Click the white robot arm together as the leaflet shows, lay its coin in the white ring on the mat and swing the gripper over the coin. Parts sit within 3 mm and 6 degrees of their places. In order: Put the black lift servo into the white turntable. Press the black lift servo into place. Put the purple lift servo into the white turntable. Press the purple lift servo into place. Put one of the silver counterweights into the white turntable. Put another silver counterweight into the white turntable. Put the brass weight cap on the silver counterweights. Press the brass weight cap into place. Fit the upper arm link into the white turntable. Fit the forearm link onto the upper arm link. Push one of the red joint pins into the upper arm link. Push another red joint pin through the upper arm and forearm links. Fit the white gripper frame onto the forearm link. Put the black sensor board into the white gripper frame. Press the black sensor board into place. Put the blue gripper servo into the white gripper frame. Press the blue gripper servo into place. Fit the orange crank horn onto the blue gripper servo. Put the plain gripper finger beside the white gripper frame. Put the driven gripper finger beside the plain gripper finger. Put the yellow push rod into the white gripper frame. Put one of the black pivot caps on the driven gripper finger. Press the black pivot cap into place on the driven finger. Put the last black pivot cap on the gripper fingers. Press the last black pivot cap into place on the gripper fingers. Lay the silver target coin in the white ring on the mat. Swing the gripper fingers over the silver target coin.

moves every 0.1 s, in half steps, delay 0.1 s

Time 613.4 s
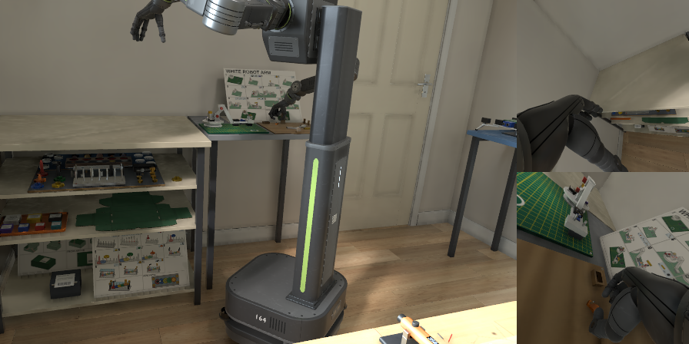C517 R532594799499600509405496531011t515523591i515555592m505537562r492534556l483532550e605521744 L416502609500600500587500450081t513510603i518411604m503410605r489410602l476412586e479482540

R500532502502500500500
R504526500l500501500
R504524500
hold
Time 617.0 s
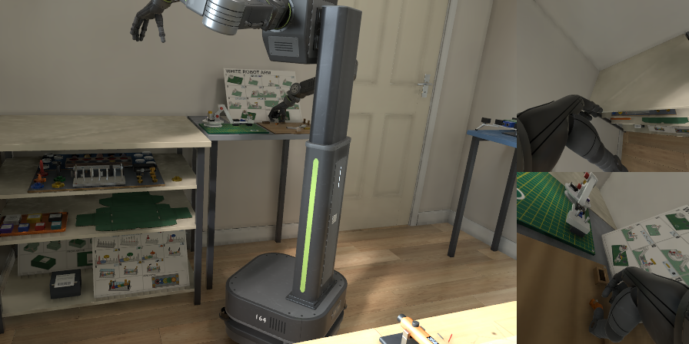C517 R531597799500599510405496531011t514523591i515555592m505537562r492534556l482532550e603522745 L416502608500600500587500450081t513510603i518411604m503410605r489410602l476412586e479482540

hold
hold
hold
hold
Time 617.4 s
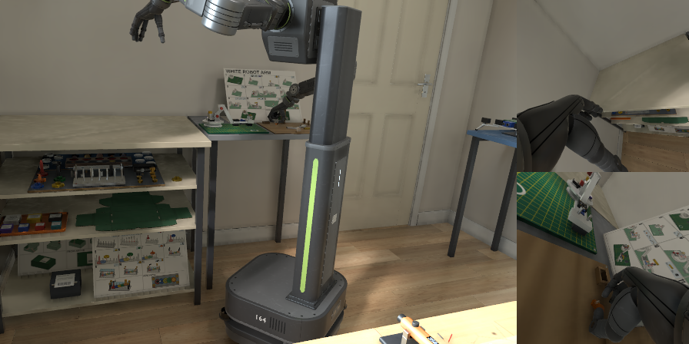C517 R531597799501599512405498531011t514523591i515555592m505537562r492534556l482532550e602523745 L416502608500600500587500450081t513510603i518411604m503410605r489410602l476412586e479482540

R508508499493502507500
R510500499
R512494499491502509500
R512492499491500509500
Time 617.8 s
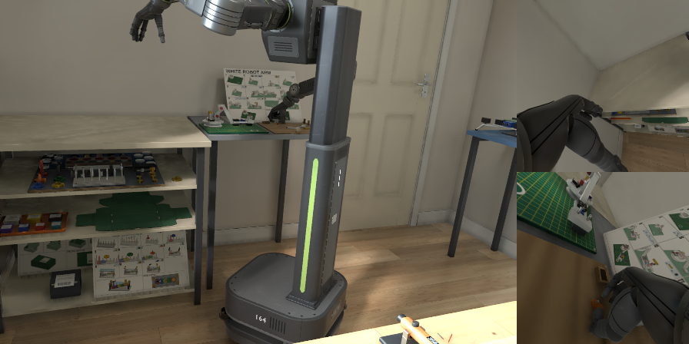C517 R531597799501599511405498531011t514523591i515555592m505537562r492534556l482532550e603522745 L416502608500600500587500450081t513510603i518411604m503410605r489410602l476412586e479482540

R512492499
hold
hold
R504502498
